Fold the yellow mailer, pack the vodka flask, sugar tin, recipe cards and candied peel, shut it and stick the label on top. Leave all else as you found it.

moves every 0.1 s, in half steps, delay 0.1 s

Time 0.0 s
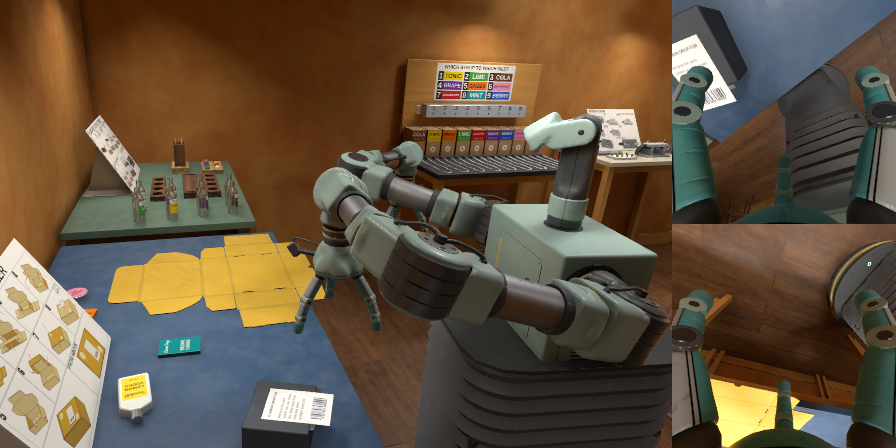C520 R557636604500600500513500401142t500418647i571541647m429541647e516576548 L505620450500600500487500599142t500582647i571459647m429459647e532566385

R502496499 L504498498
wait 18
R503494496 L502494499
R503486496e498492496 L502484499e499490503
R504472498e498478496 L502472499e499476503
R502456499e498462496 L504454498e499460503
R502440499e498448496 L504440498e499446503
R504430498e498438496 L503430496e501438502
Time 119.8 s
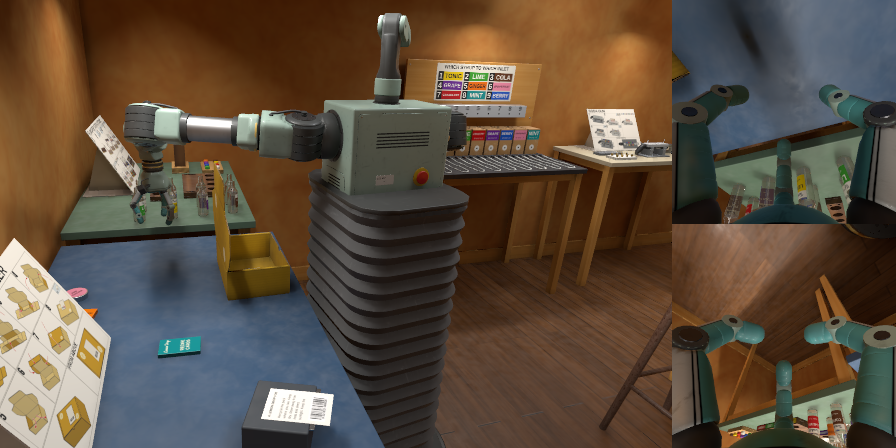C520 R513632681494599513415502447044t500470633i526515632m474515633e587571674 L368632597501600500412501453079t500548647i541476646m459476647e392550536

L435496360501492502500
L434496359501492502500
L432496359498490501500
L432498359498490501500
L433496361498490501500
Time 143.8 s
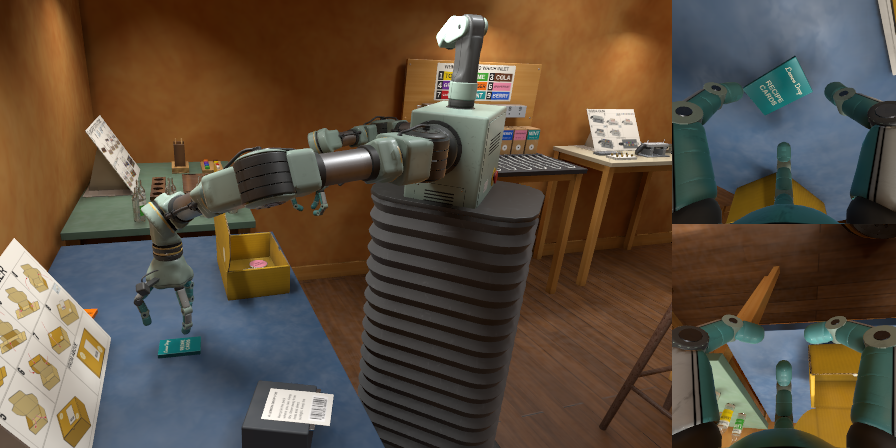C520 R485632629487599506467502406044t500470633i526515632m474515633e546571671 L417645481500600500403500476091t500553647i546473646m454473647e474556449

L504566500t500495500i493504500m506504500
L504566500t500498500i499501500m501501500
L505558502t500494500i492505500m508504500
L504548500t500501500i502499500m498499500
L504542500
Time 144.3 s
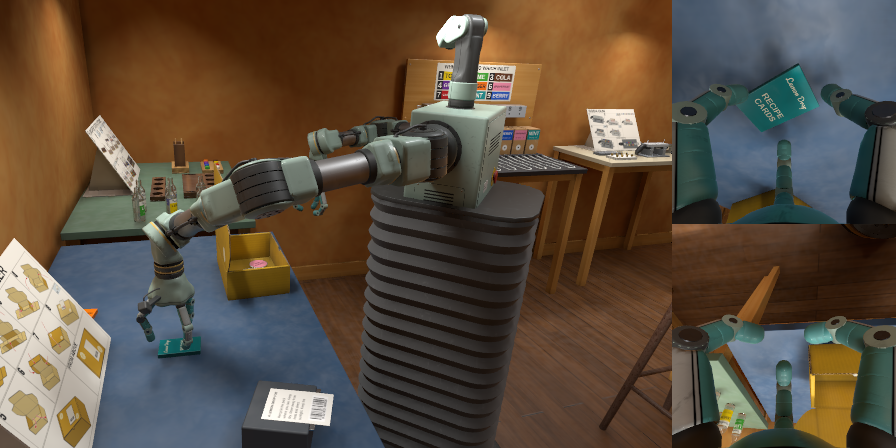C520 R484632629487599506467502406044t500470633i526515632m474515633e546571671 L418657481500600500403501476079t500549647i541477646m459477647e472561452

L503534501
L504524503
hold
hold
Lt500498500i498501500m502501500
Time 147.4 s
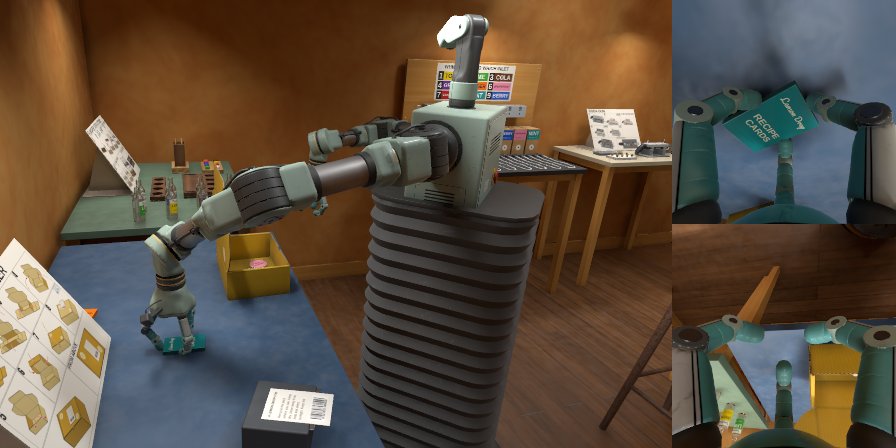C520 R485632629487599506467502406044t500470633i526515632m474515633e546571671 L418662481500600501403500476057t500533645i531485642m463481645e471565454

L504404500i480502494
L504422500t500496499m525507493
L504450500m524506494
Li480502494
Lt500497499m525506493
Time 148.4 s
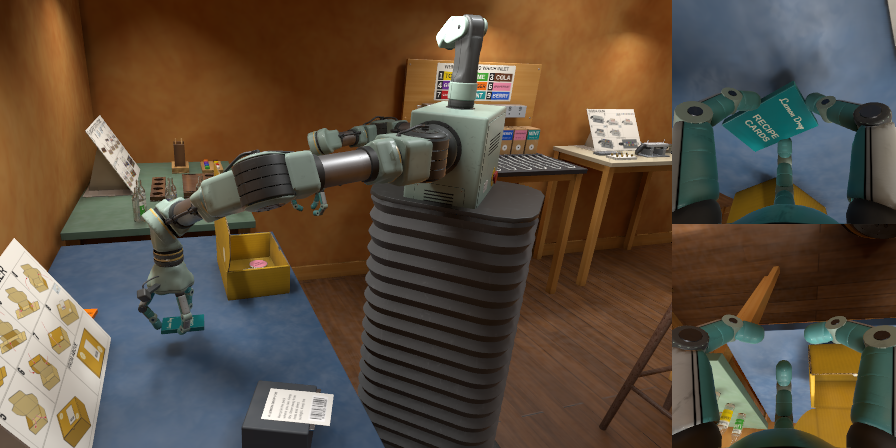C520 R484632629487599506467502406044t500470633i526515632m474515633e546571671 L418649481500600500403500476057t500533645i531483642m463480646e473557450

L526400508t500499500
L554394516
L588416526500498500500m525504493
L618448534
L637476541e542488453
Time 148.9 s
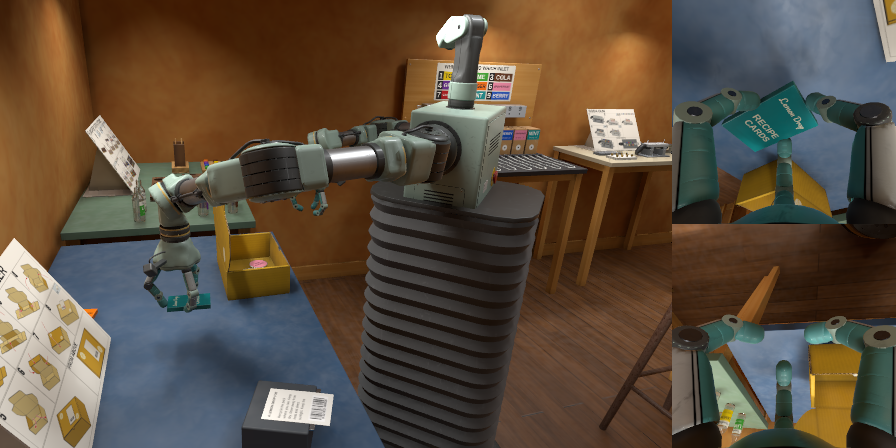C520 R484632629487599506467502406044t500470633i526515632m474515633e546571671 L423634483500600501403500476058t500533645i532483642m464480646e478551443

L645490548499496498500
L645494557
L641496567499496498500
L633496583
L623498594500496500500
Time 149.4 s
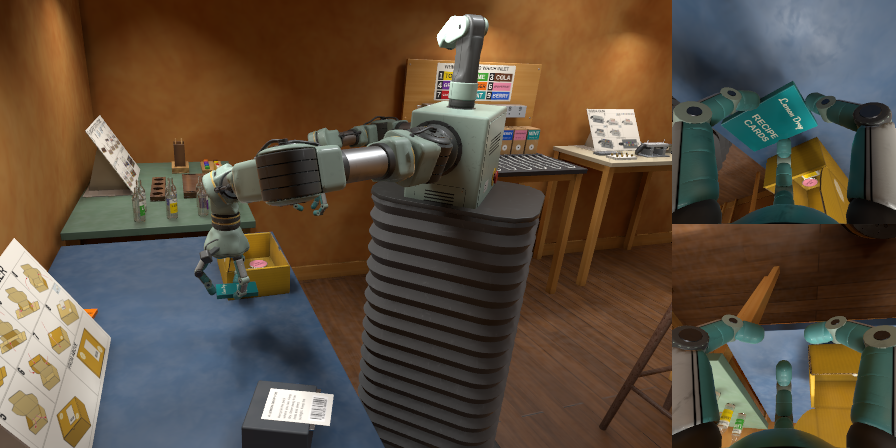C520 R485632629487599506467502406044t500470633i526515632m474515633e546571671 L448631491499600500403499474058t500533645i532483642m464479646e485549435

L610498609e443482565
L596498620502496499500
L578496634501496497500
L559496640501496497500
L533496646501496497500
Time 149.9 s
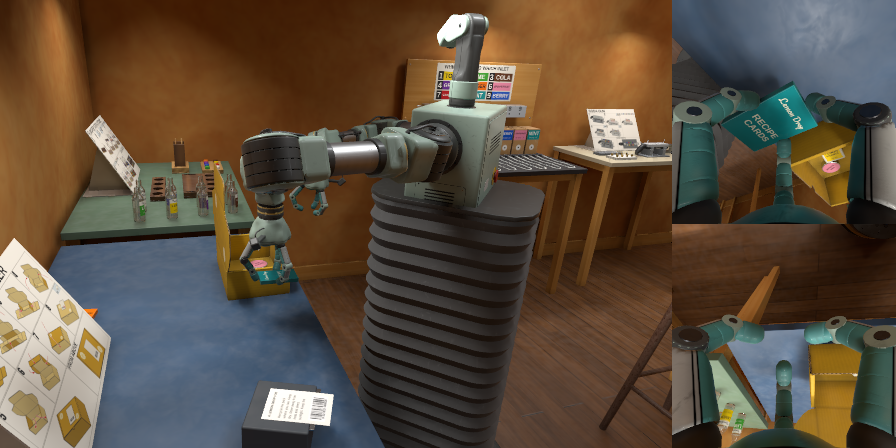C520 R485632629487599506467502406044t500470633i526515632m474515633e546570671 L468631511499600500404499472058t500533645i532483642m464479646e476547446

L505496649502496499500
L472496644
L446498637500496500500
L424496628
L411498620501496502500
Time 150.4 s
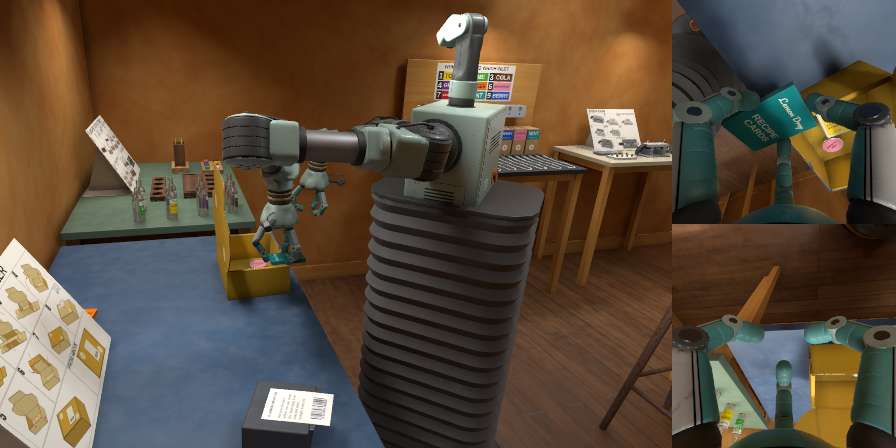C520 R485632630487599506467502406044t500470633i526515632m474515633e546570671 L468631538500600500405500470058t500533645i532483642m464479646e462544474

L407506616503496501500
L408520609
L426556587
L447588561e495572578
L474608533e499578554
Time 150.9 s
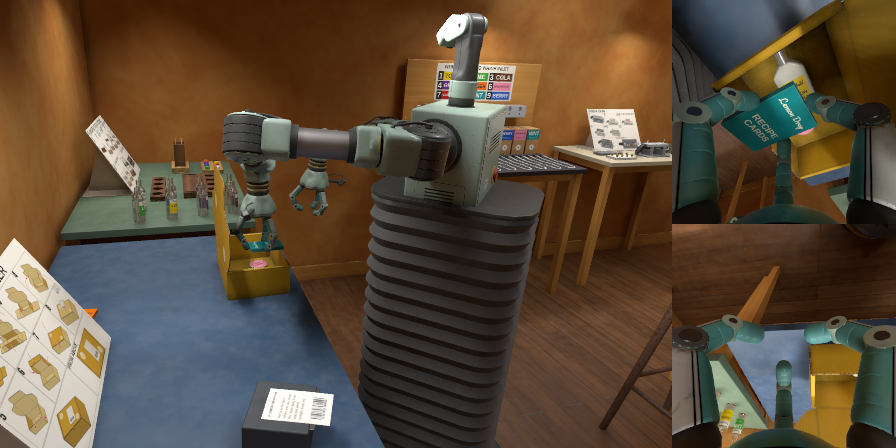C520 R485632630487599506467502406044t500470633i526515632m474515633e546570671 L451634560500600500405500467058t500533645i532483642m464479646e458547495

L488606512
L496586502
L501564497
L502546499
L502536499i487504496m519504495
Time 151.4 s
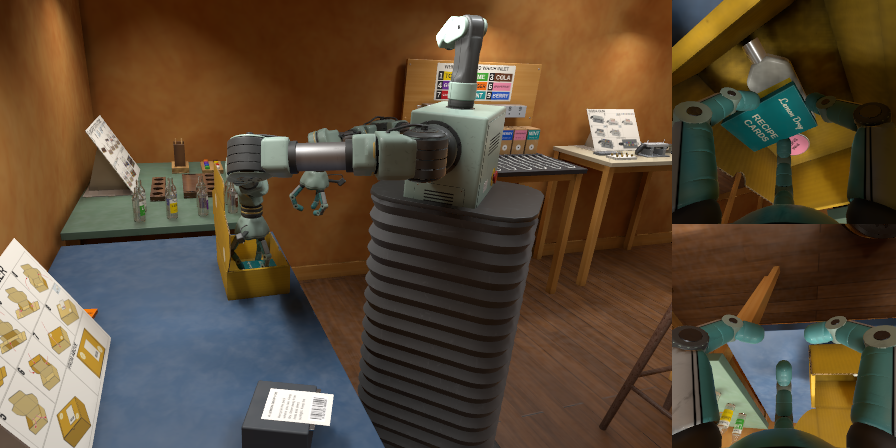C520 R485632630487599506467502406044t500470633i526515632m474515633e546571671 L448652564500600500405500467058t500533645i532483642m464479646e458560502

Lt500499500i495500499m507501499
L502508499t500501501i500499501m499500501
L504498498t500502501i501498503m497499501
Lt500504501i501498503m496498501
Lt500505501i501498503m495497501
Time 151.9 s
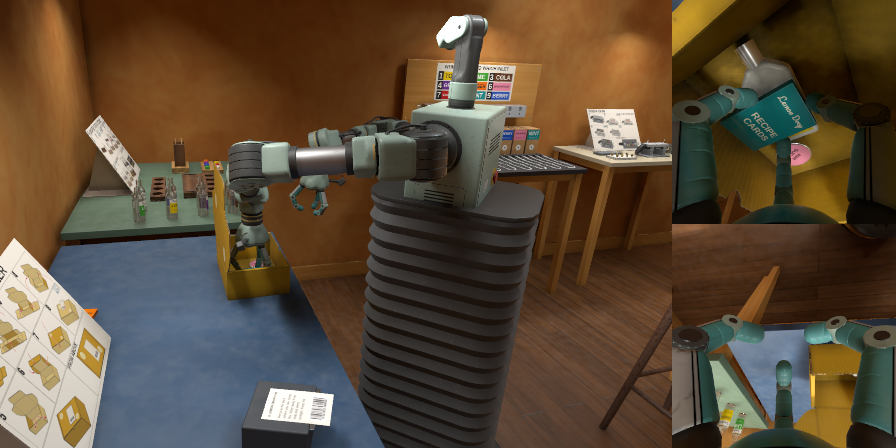C520 R485632630487599506467502406044t500470633i526515632m474515633e546571671 L448656564500600501405500467061t500534645i535482644m464479646e459563503

Lt500510501i507494502m492495501
Lt500510500i509493501m492495500
Lt500509500i510492501m492496500
Lt500506500i509492500m495497500
Li508494500m501500500
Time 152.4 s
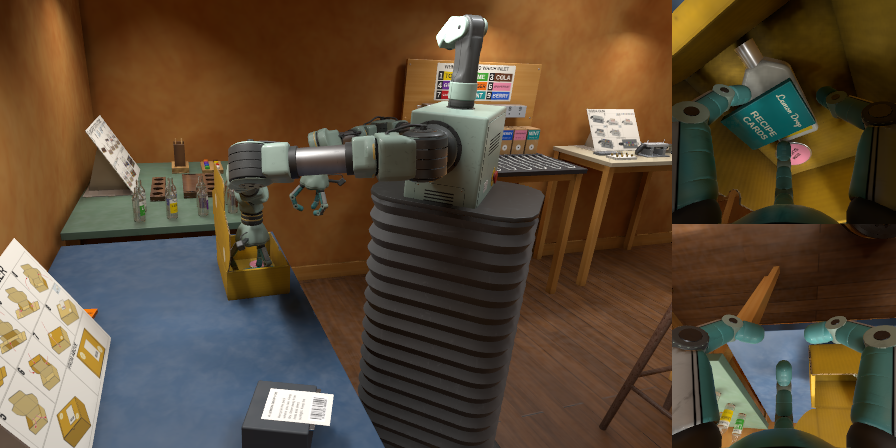C520 R485632630487599506467502406044t500470633i526515632m474515633e546571671 L447656564500600500405500467081t500546646i541477647m455474647e459563503

Lt500502500i506495500m503501500
Li501500500m504502500
Lt500501500i496503500
Lm504502500
Lm504502500
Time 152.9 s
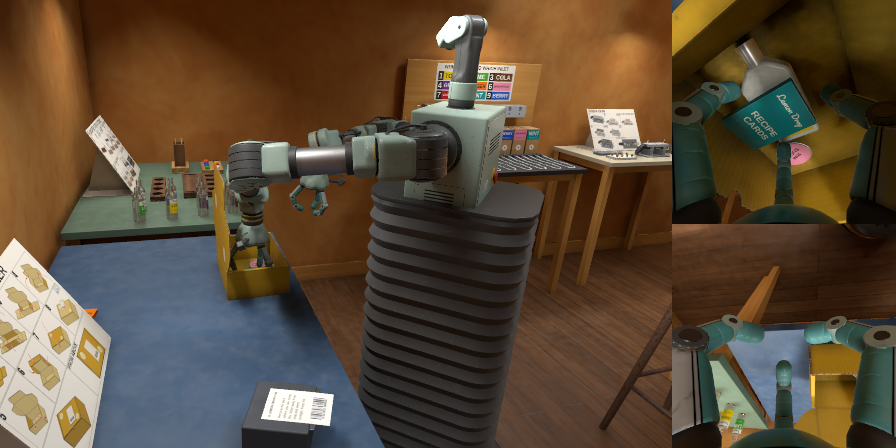C520 R485632630487599506467502406044t500470633i526515632m474515633e546571671 L448656564500600501405500467088t500550646i547472647m455474647e459563503

hold
Li499501500
hold
R506496499 L502494499
R529492495499498498500 L502466499
R558488492497496495500 L502432499
R592482489497492493500 L502394499m500500501
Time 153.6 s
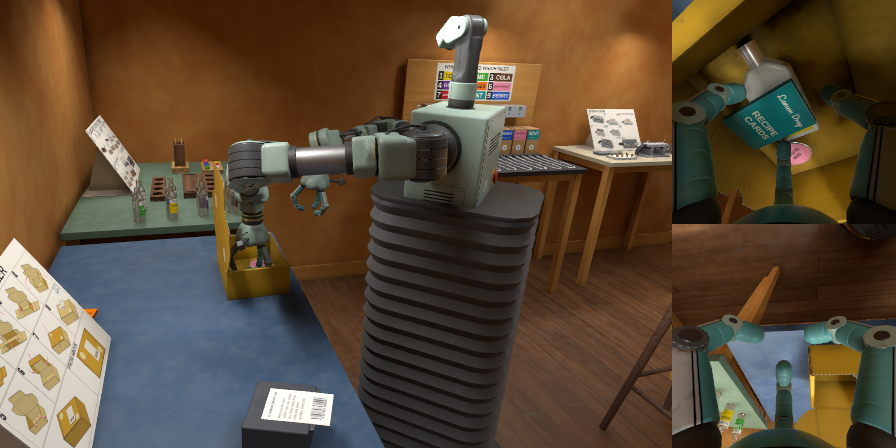C520 R486632629488599506468502405044t500470633i526515632m474515633e547570671 L448655564500600500405500467083t500550647i544475647m458476647e459563503

R616480487496490491500 L505372496498498501500t500499500m501501500
R630478484495490489500 L516376479500488500500i499501500m499500500
R634476484496490487500 L531394458500476500500
R634476484496490487500 L551428427500460500500e507436432
R632476483496490487500 L567458399499444498500e513446412
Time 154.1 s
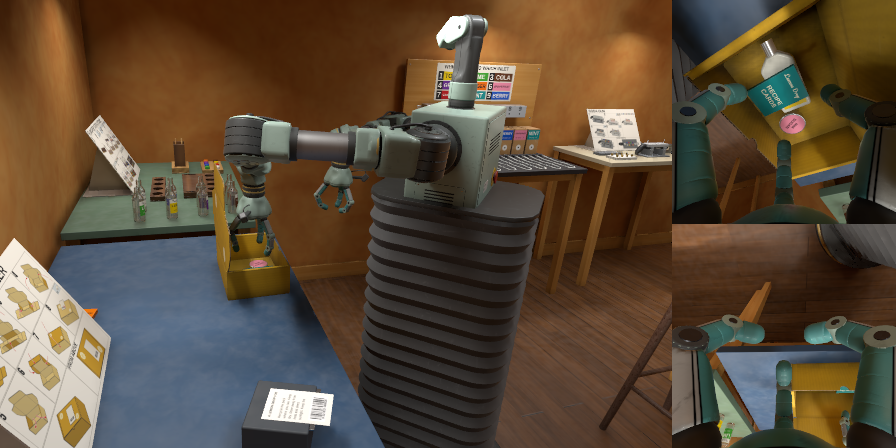C520 R505629627492600503473501404044t500470633i526515632m474515633e556566678 L449636562500600501407500463082t500549647i543475647m458476647e458549497

R618480483495490489500 L579480382499434498500
R600482485496492491500 L583492373499430498500
R568488489497494493500 L579494369499428498500
L570494364499426498500e538502371
R517496498 L555496360499422498500e549516357
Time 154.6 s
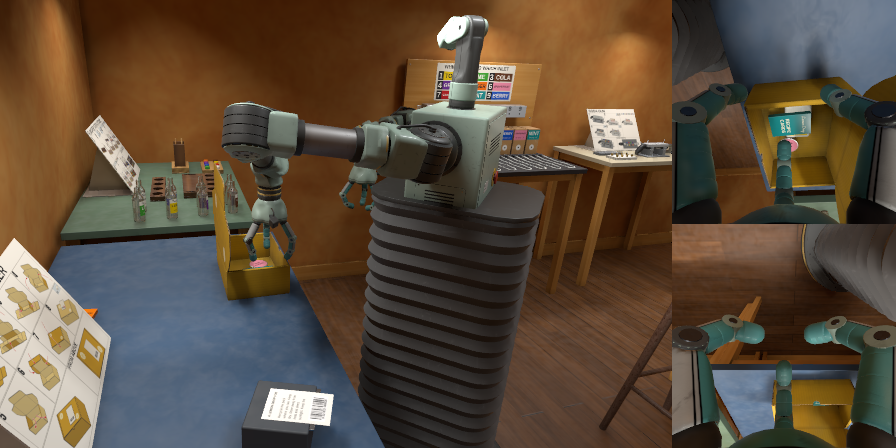C520 R527625624499600500479500402044t500470633i526515632m474515633e566563682 L464630539499600500432500427082t500549647i543475647m457476647e462541478

L538496357499420498500e562534348
L518496354500420500500e577540347
L504494352500420500500
L492494350500420500500
L487494349500420500500e611544367
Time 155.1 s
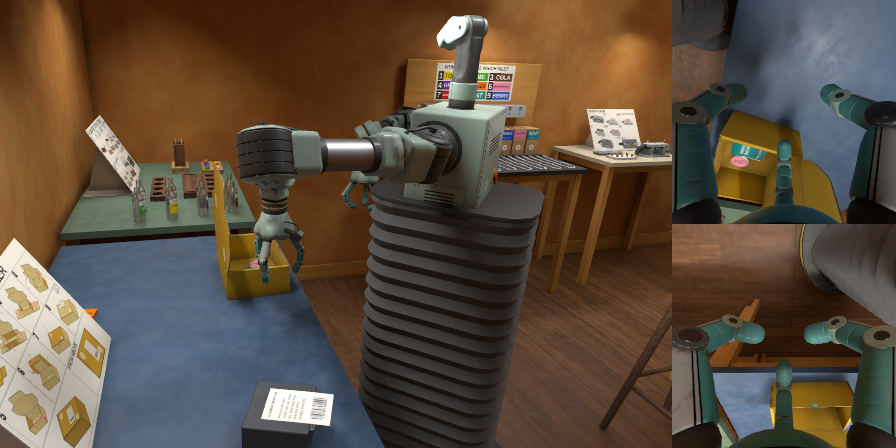C520 R528625624500600500479500402044t500470633i526515632m474515633e567562683 L469630512500600501476501403082t500549647i543475647m457476647e474545449

L483496349497422499500
L482496347497426499500
L482496347497430499500
L482494347498434501500
L483494349498436501500
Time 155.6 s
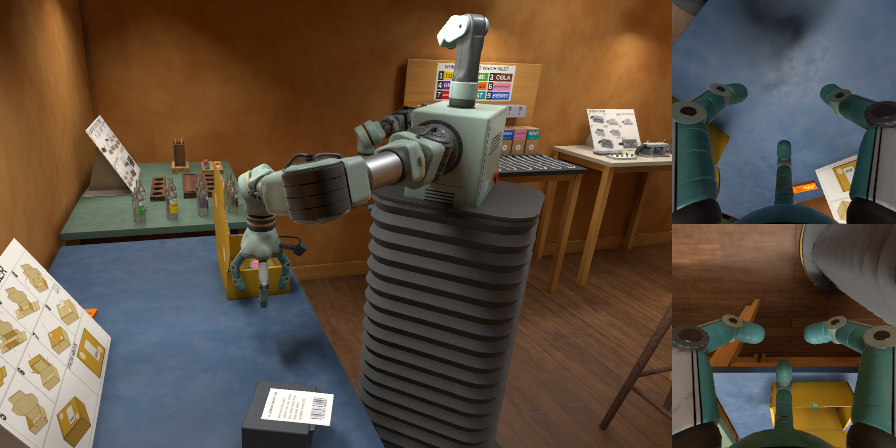C520 R528625624500600500479500402044t500470633i526515632m474515633e567562683 L465630484500600500525500403082t500549647i543475647m457476647e496553426

L483494349498436501500e604536448
L483494349500434500500
L482496351500436500500
L484496361500440500500
L486496378498448501500
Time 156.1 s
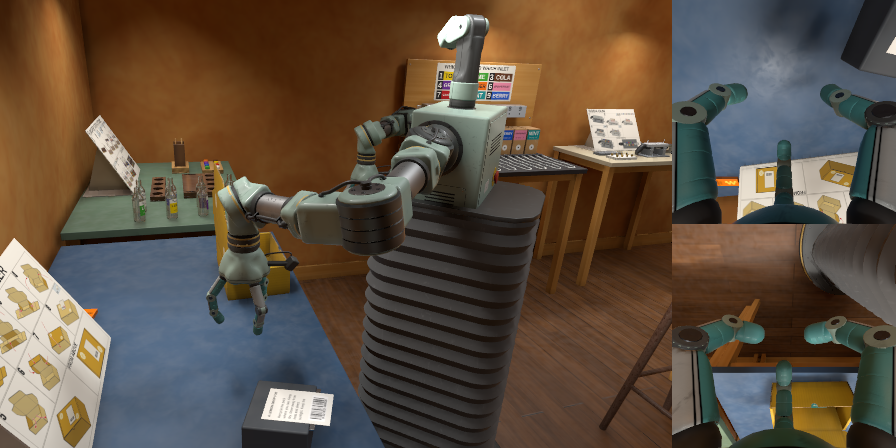C520 R528625624500600500479500402044t500470633i526515632m474515633e567562683 L461629456500600501562501422082t500549647i543475647m457476647e516559415

L492496415498462501500
L496496451
L501496479
hold
hold
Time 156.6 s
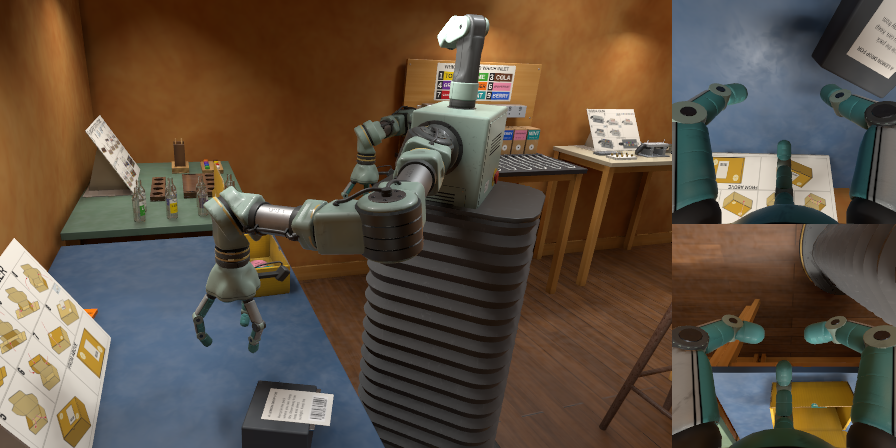C520 R528625624500600500479500402044t500470633i526515632m474515633e567562683 L459629442500600500577500436082t500549647i543475647m457476647e523561413

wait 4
R505498502
hold
hold
R503498501
hold
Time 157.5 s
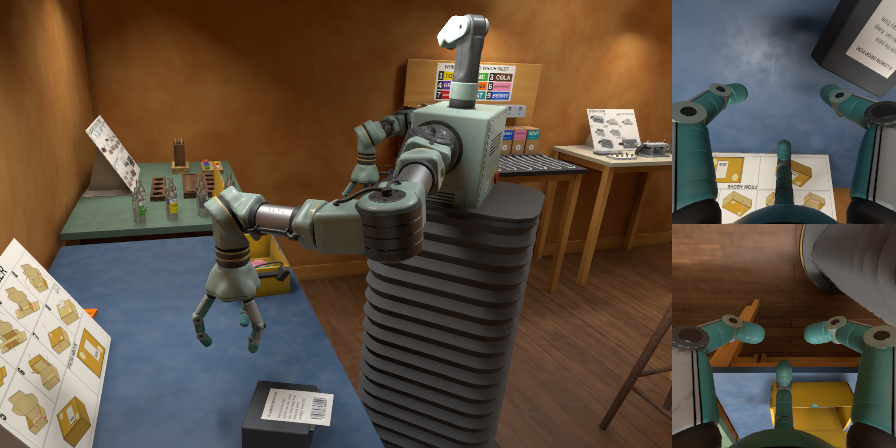C520 R528625624500600500479500402044t500470633i526515632m474515633e567562683 L459629442500600500577500436082t500549647i543475647m457476647e523561413

hold
B501501497
B506504486
B513509471
B521514455
B526518443
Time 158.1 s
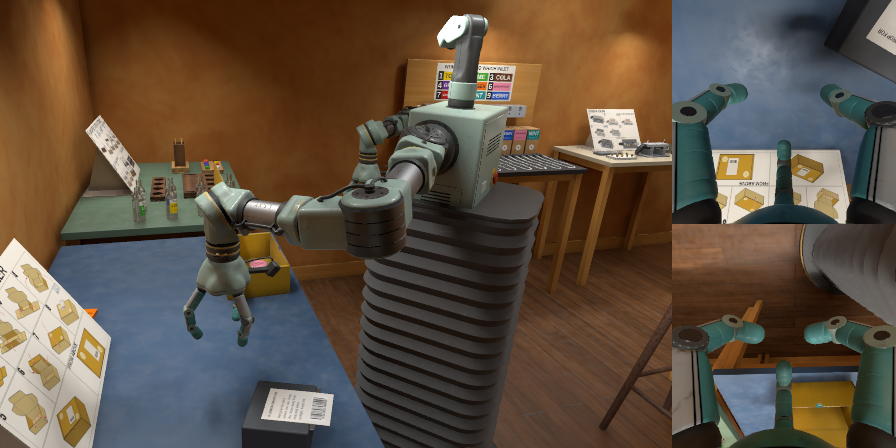C520 R529625627500600500474500403044t500470633i526515632m474515633e569562683 L451628448499600500574501432082t500549647i543475647m457476647e516561415

B532520432
B535522425
B537523421
B536523420
B535522424
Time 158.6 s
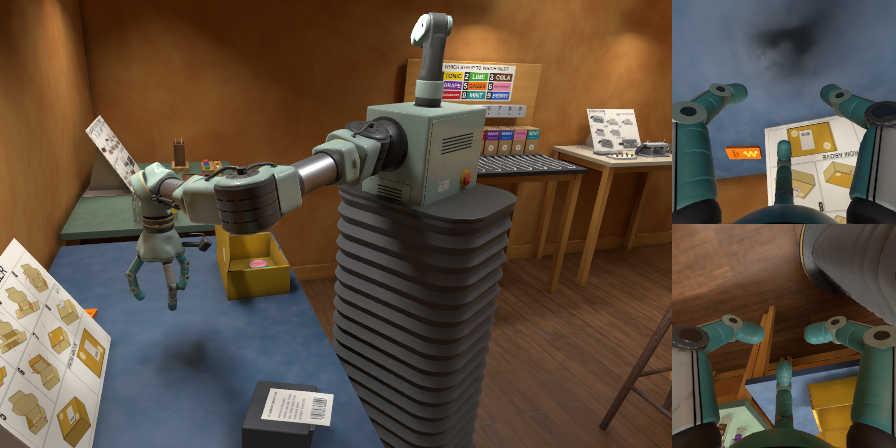C520 R530625636500600500451500413044t500470633i526515632m474515633e583562681 L411629482500600500555500416082t500549647i543475647m457476647e469560433

B532520431
B527517442
B521513454
B514509469
B506505485
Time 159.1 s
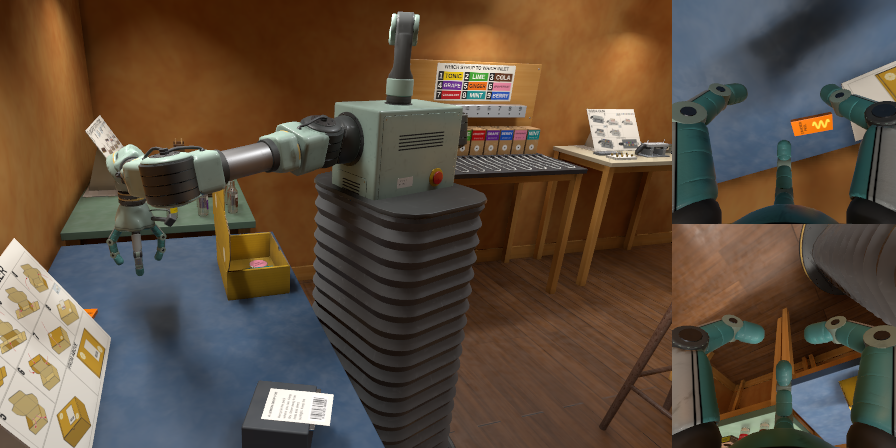C520 R534625644500600500435500424044t500470633i526515632m474515633e597562677 L386629518500600500537500407082t500549647i543475647m457476647e430561459

hold
R503496496 L501496497 B497496510
L496500502 B494493517
R497500504
hold
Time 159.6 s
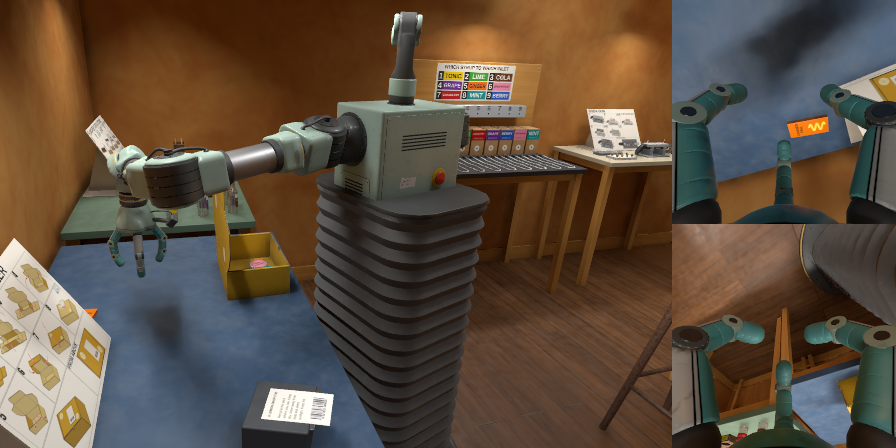C520 R534625643500600500437500423044t500470633i526515632m474515633e596562678 L389629513500600500539500408082t500549647i543475647m457476647e432561458

hold
hold
hold
hold
hold
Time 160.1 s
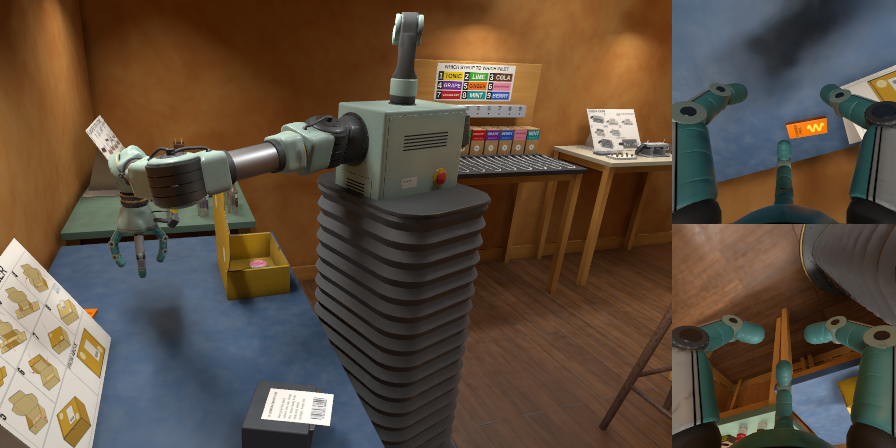C520 R534625644500600500437500423044t500470633i526515632m474515633e596562678 L389629513500600500539500408082t500549647i543475647m457476647e433560458

hold
hold
hold
hold
hold
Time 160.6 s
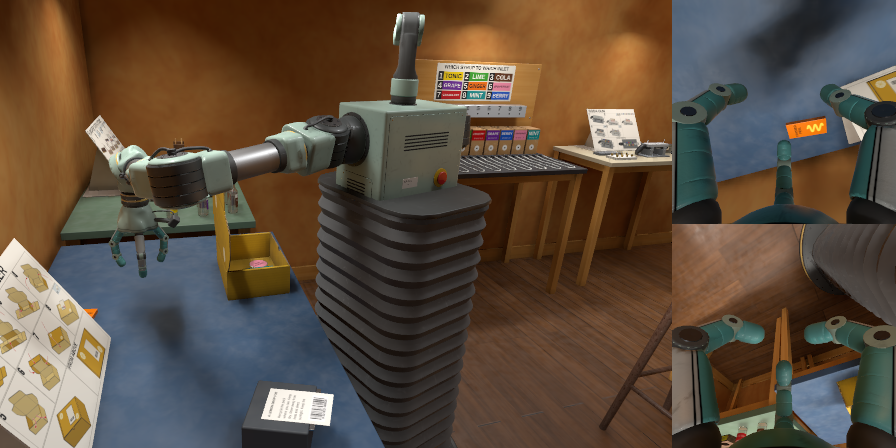C520 R534625644500600500437500423044t500470633i526515632m474515633e596562678 L390629513500600500539500408082t500549647i543475647m457476647e433560458

hold
hold
L472498498500488500500
L441498497500476500500
L405500497500460500500
L383502496500452500500
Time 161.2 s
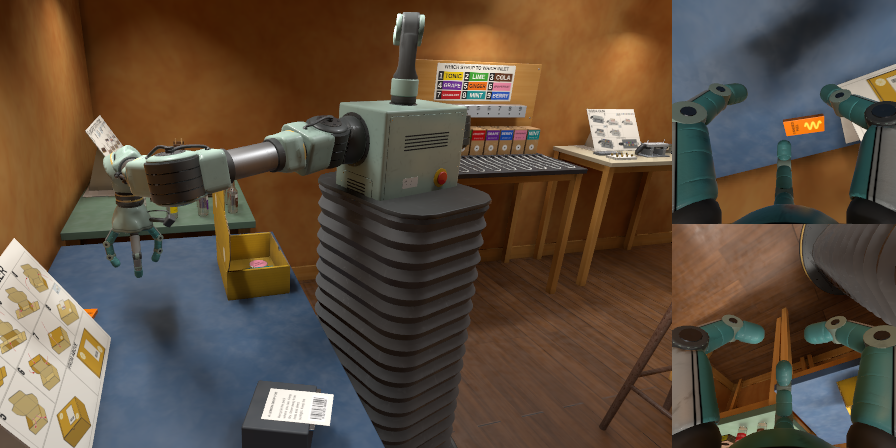C520 R534625644500600500437500423044t500470633i526515632m474515633e596562678 L385629512500600500545500411082t500549647i543475647m457476647e432560459

L369502496501446502500
L366502493501444502500
L384502485499438503500
L405504477499434503500
L429512472499434503500
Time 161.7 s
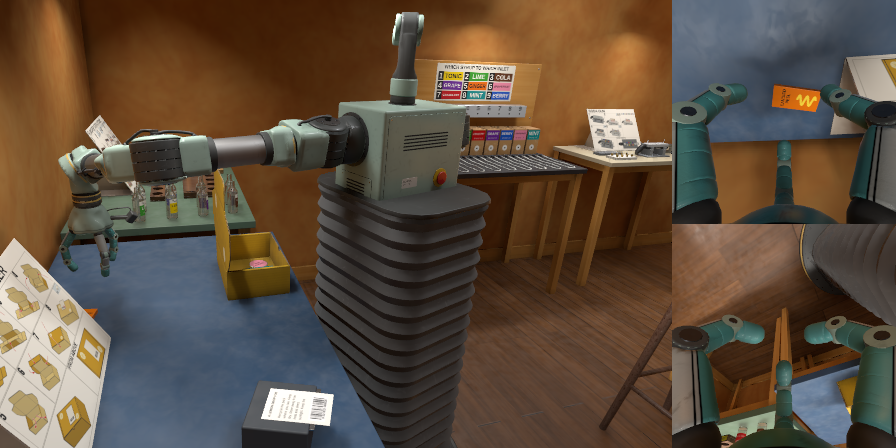C520 R534625644500600500437500423044t500470633i526515632m474515633e596562678 L361630511501600500573500432082t500549647i543475647m457476647e420555473

L444524471499438503500
L465550477499456503500
L480572485
L495574494
L499562498
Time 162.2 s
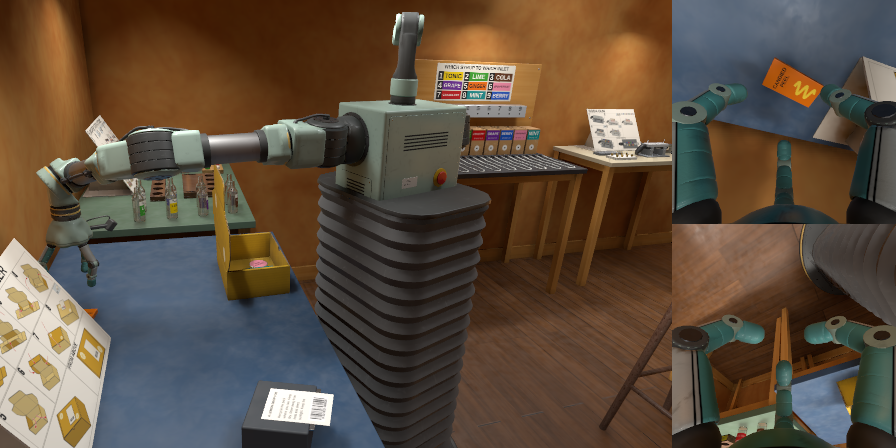C520 R534625644500600500437500423044t500470633i526515632m474515633e596562678 L352638507500600500591500459082t500549647i543476647m457476647e415555482

L504538498
hold
hold
hold
hold
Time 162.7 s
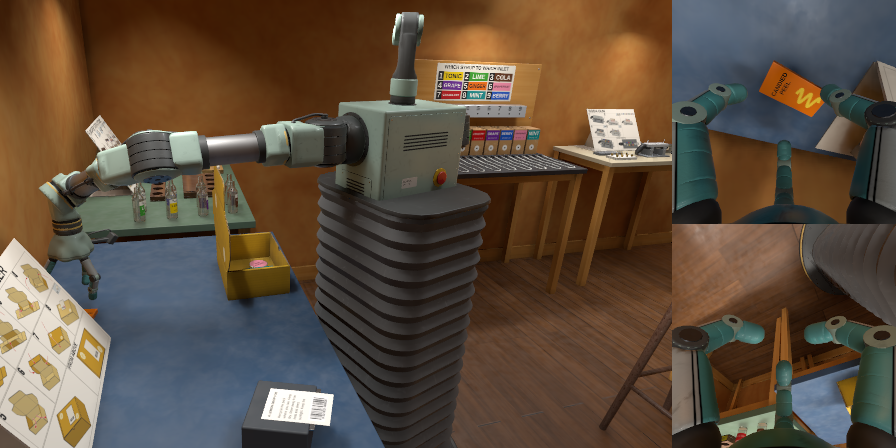C520 R534625644500600500437500423044t500470633i526515632m474515633e596562678 L352645507500600500591500459082t500549647i543476647m457476647e413557486

L503524501t500499500i499500500m501500500
L503550501t500495500i494503500m506503500
L504566500t500498500i497501500m502501500
L504566500t500494499i492504499m508504499
L504556498t500501500i501500500m499499500
L504548500t500501500
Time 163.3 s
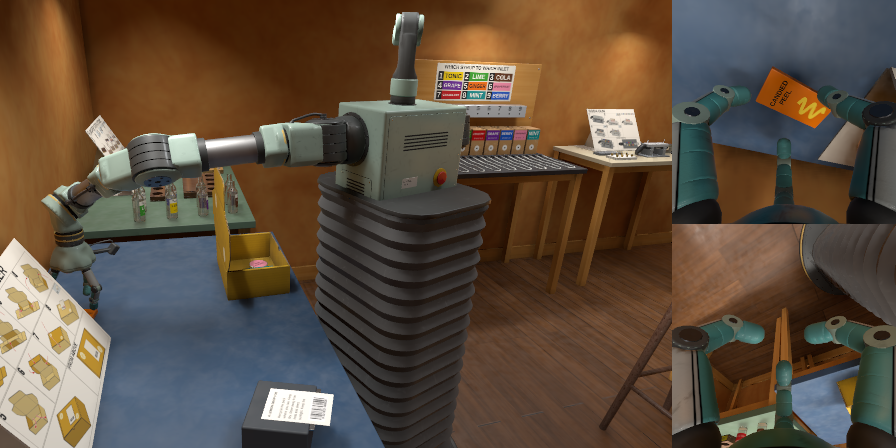C520 R534625644500600500437500423044t500470633i526515632m474515633e596562678 L352653507500600499591500459074t500546646i539477647m461478647e412560490

L504540498
L504534500t500498499i499501499m501501499
L502524499t500495500i493504499m507504499
L503516501t500497499i497501498m503502499
L503510501t500496498i497501498m503502498
